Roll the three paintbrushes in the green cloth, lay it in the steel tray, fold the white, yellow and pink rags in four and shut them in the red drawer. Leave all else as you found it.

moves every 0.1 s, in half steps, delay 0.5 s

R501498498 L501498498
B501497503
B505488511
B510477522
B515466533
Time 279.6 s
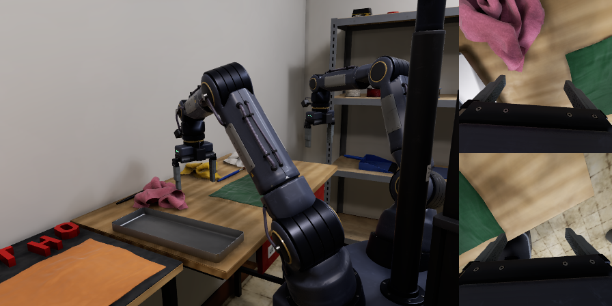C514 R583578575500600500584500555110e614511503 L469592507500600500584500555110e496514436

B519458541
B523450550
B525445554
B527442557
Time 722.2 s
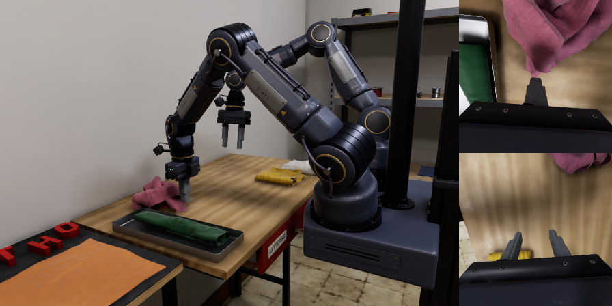C514 R499572547491598485416500555051e576482549 L461601497500600500552500585000e500492451

L505496504500530500510
L507496502500530500500
L507498502500530500507
L507498502500530500500
L505496504500530500505
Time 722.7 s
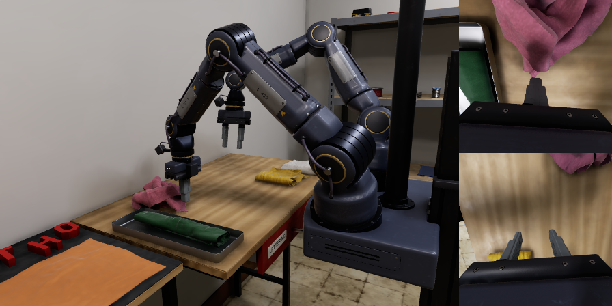C514 R499572547491598485416500555051e576482549 L461601498500600500561500579006e500492451

L505496504500530500500
L506496505501530502503
L507498502501530502500
L507496502500530500503
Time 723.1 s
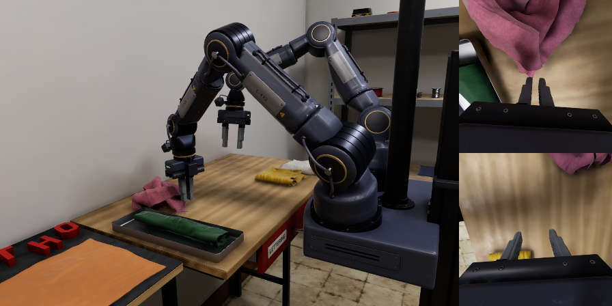C514 R499572547491598485416500555051e576482549 L463601499500600500580500561013e499492449

L505496504500528500500
L505498504500528500504
L507498502500530500500
L507496502500528500500
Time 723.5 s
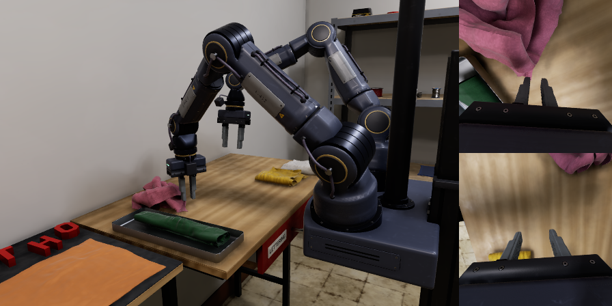C514 R499572547491598485416500555051e576482549 L463600500500600500590500543020e498493449

L504496502500518500500
hold
L502500499
hold
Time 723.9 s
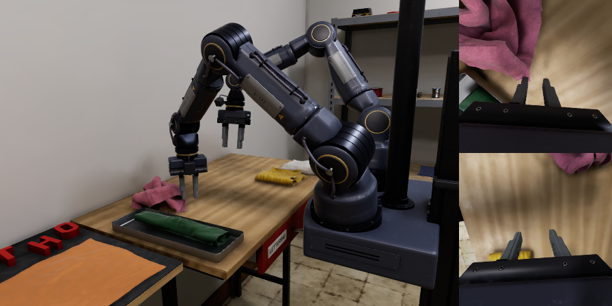C514 R499572547491598485416500555051e576482549 L464600500500600500597500523027e497493447

L502500499500498500497
L500510497500494503497
L498522494500488503500
L495528494500486503500
L494528495500488503500
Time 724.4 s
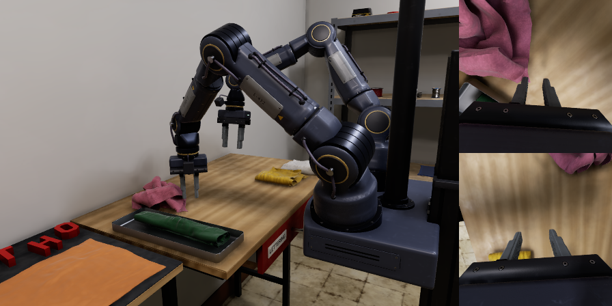C514 R499572547491598485416500555051e576482549 L465600501500600500599500512027e497493447

L492518496500494503500
L490510497
L488506497
L489506495
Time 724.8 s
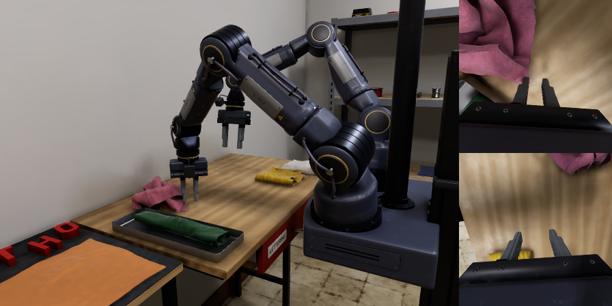C514 R499572547491598485416500555051e576482549 L464603500499600500598501518024e497494448

L493508498
L497510500
L499506498
hold
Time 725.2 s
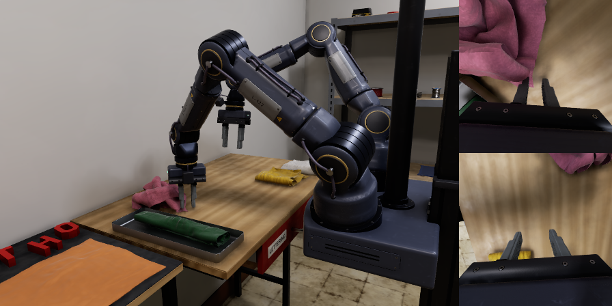C514 R499572547491598485416500555051e576482549 L462607500497600499598503522024e495496450

L502502499500498500497
L502502499
L502502499500500500500
hold
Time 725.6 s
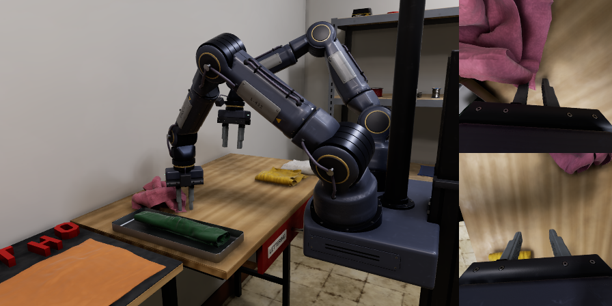C514 R499572547491598485416500555051e576482549 L461609499497600500598503522023e494498450

L503502498500500500497
L503502498500500500494
hold
L504502499500500497494
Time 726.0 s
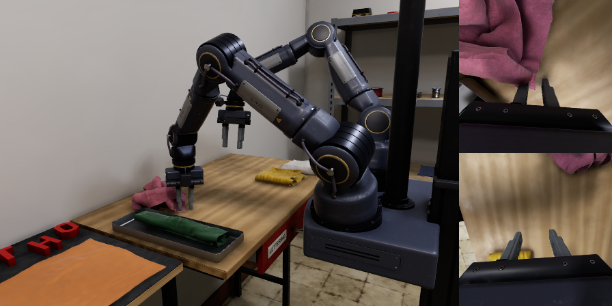C514 R499572547491598485416500555051e576482549 L460609499497600500597503523022e494498450

hold
L502504499500500500497
hold
hold
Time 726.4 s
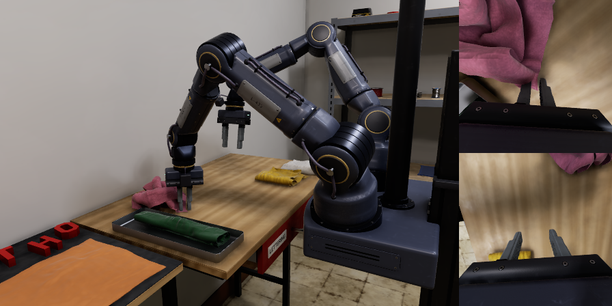C514 R499572547491598485416500555051e576482549 L460609499496600500597504522015e494498450

hold
hold
hold
hold
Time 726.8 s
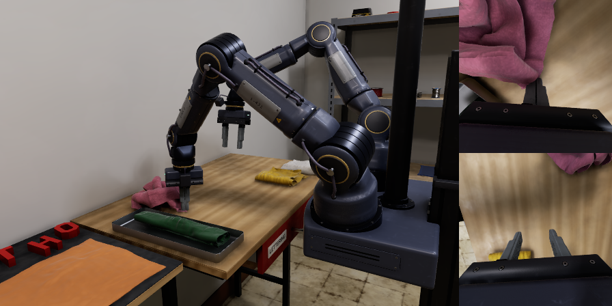C514 R499572547491598485416500555051e576482549 L460609499497600500597503522000e494498450

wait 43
L506490498
L509478499
L507468500
L507466500
L508468497
L506470498
L504480499
hold
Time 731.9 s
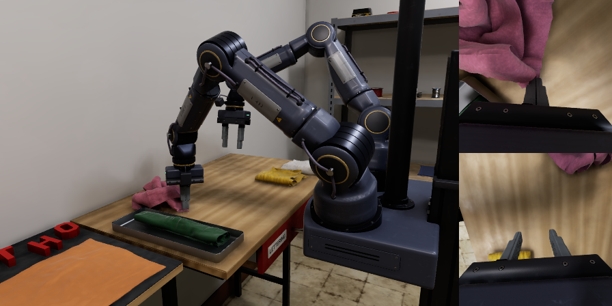C514 R499572547491598485416500555051e576482549 L461607499497600500597503522000e495496449

hold
hold
L502500499500486500506
L502500499500472500508
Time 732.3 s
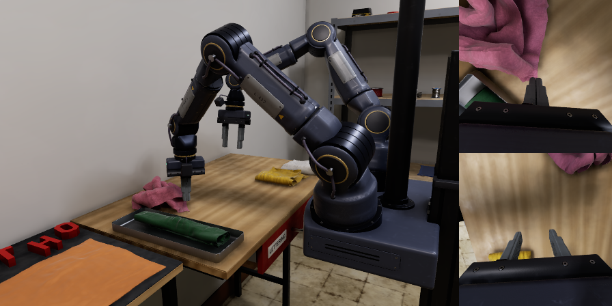C514 R499572547491598485416500555051e576482549 L462600499497600500597503522000e497493447

L503498500500466500500
L502498499502464499509
L503500498502464499500
L502500499500466500503
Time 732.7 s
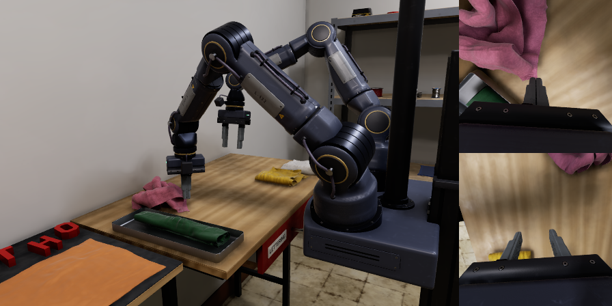C514 R499572547491598485416500555051e576482549 L462599499497600500597503523000e498492447

L503498500500466500500
L502498499500466500500
L502500499500466500500
L502500499500466500505
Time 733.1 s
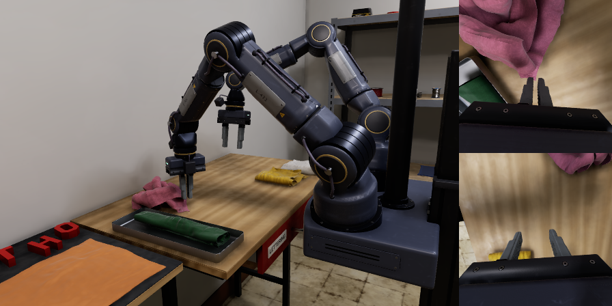C514 R499572547491598485416500555051e576482549 L462599499498600500588502548008e499492449

L503498498502466499500
L503498498502466499503
L502500499500466500500
L502500499500466500500
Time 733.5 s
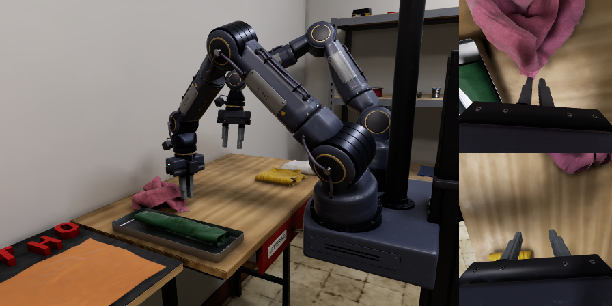C514 R499572547491598485416500555051e576482549 L462599499498600499573502569011e500491451

L502500499500466500500
L502498499501466502505
L502498499501466502500
L503498498502466499503
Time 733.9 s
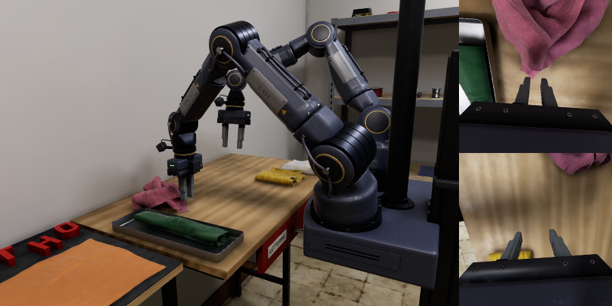C514 R499572547491598485416500555051e576482549 L463599499499600499552501585019e502491452

L504500499502466499500
L503500500500466500500
L502500499500466500500
L502500499500466500505
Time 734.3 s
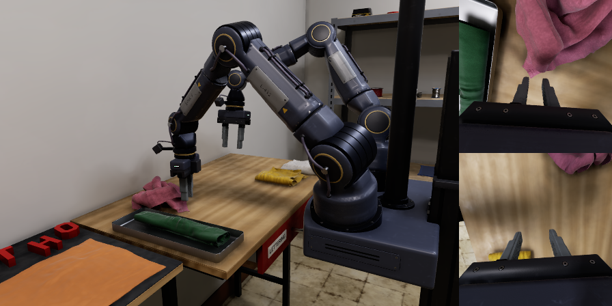C514 R499572547491598485416500555051e576482549 L462600499499600500525501597024e504490455

L502498499502466499500
L502498499502468499500
L502498499500480500500
hold
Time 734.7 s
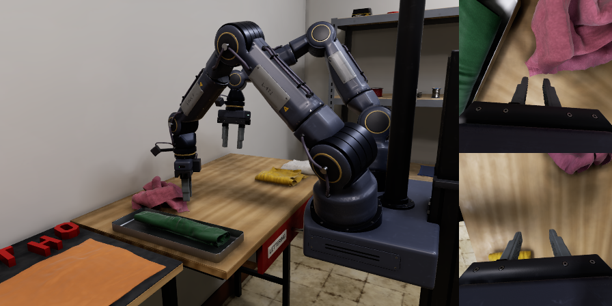C514 R499572547491598485416500555051e576482549 L463600499499600500502500600027e505490456

hold
hold
L498510501504492502500
L494520505510484503500
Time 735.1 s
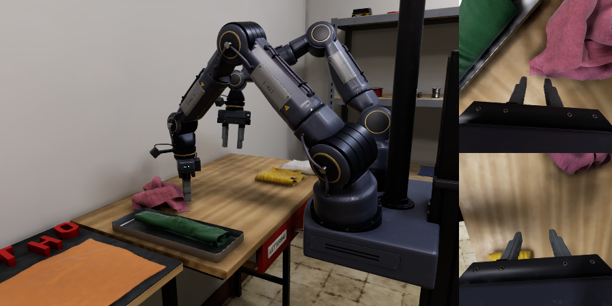C514 R499572547491598485416500555051e576482549 L463600499500600500478500597032e506490458

L491524504510480503500
L492522506510480503500
L497522502
L500518500
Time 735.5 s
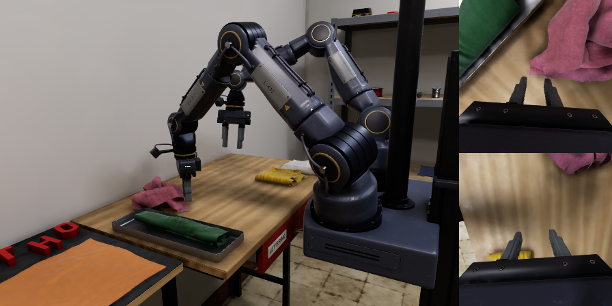C514 R499572547491598485416500555051e576482549 L463600499500600501477499597032e506490458

L502516499501500502500
L502514499
L503508498500500500497
L503504498500500500494
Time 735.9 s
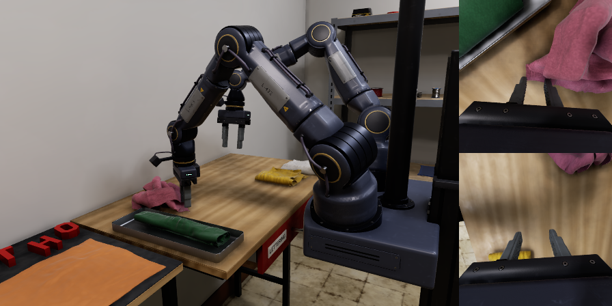C514 R499572547491598485416500555051e576482549 L461605500497600507463492593032e505491459

hold
L503504498500500500494
L502504499
L502504499500500500496
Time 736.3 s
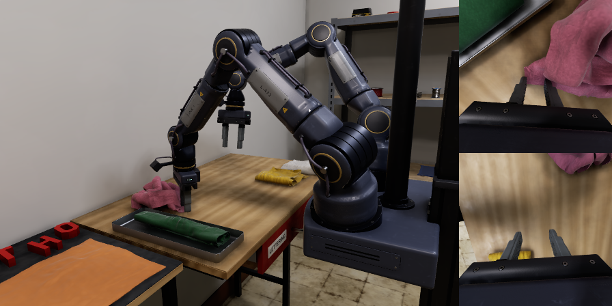C514 R499572547491598485416500555051e576482549 L461608500497600508463491593032e503493460

hold
L503504500500500500496
hold
hold
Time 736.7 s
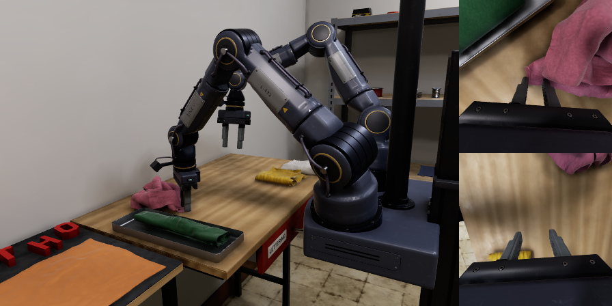C514 R499572547491598485416500555051e576482549 L461608500497600508463492592026e503493460

L502504499500500500494
hold
L503504498499500498495
hold
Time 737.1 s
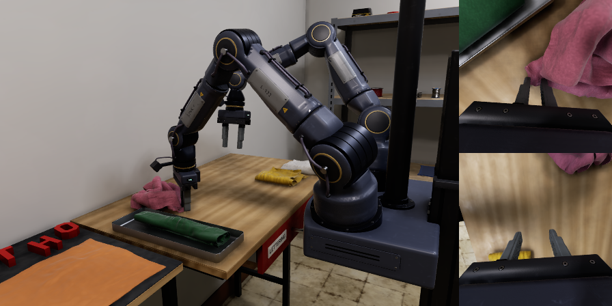C514 R499572547491598485416500555051e576482549 L461608500496600508463492592019e503493460

L503504498500502500497
hold
hold
hold
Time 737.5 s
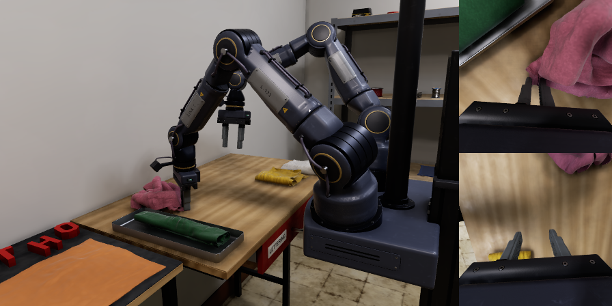C514 R499572547491598485416500555051e576482549 L461609500496600508462492592007e503493460

L505480496495504496497
L506456498492508496500
L506442501490512497500
L506440498490514497504e512484489
L507438500493520498500e509480481
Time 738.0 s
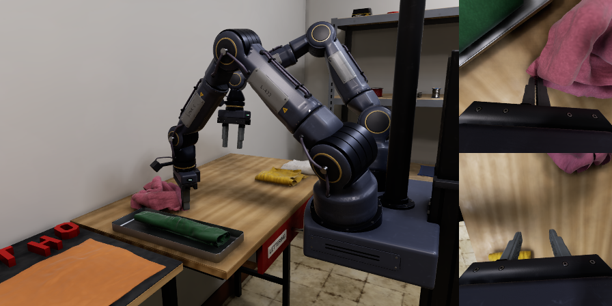C514 R499572547491598485416500555051e576482549 L461609501496600508463491593003e503493460

L507438500497526500500e512478476
L512438499500528500500
L513434498500530500500
L515434497500530500500
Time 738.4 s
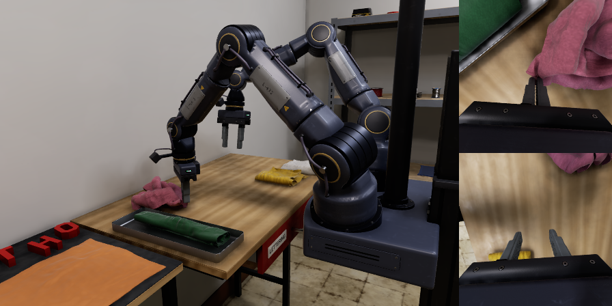C514 R499572547491598485416500555051e576482549 L461601500499600503468497595002e506490459

L518432497500528500500
L518432497500528500500
L518434497500530500500
L518434497499530498500
